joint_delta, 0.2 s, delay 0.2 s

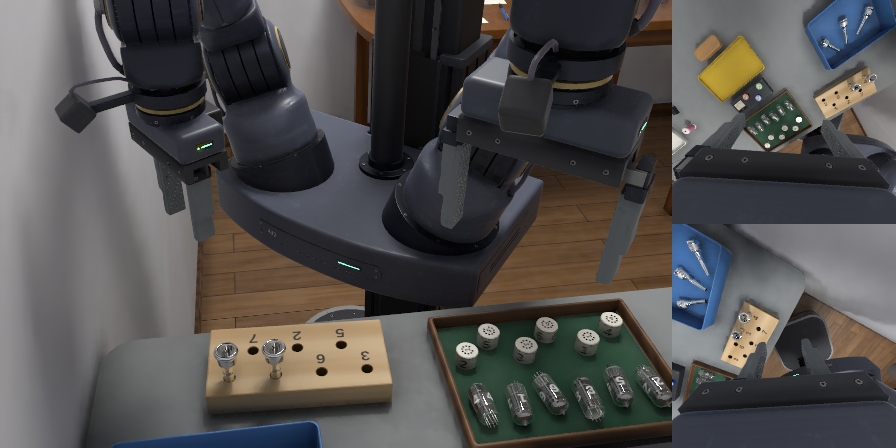R joints -38 31 0 87 -16 75 61, 414 11 189, 0 0 -100, -29 -96 0, 50. L joints 2 5 -3 79 -20 94 -7, 399 356 296, 0 0 -100, 0 -100 0, 110. Torso joints 413. Camera 816 462 605, -67 -45 -59, -55 83 0

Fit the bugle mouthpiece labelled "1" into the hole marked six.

R465646465376525474672494 L500500500500500500500500
